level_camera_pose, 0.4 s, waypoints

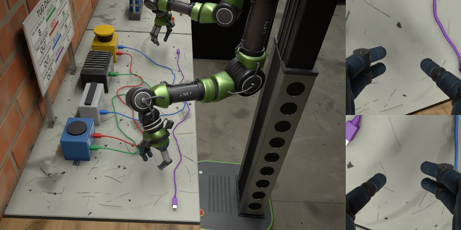R -28 851 1525, -7 100 -4, -72 -8 -69, 44, tips 0 -31 146, 12 30 147, -12 30 146. L -28 852 731, -4 100 4, 76 6 -64, 43, tips 0 31 146, 12 -30 147, -12 -30 147. Base. Camera 925, 3 66 75, 100 -4 0
R493713631493600496428492431044t500500500i500500500m500500500 L493713433496600504576506436043t500500500i500500500m500500500 B500500500

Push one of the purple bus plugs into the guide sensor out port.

R510715633492600500410493458044 L508715409497600500595503468044i500499500
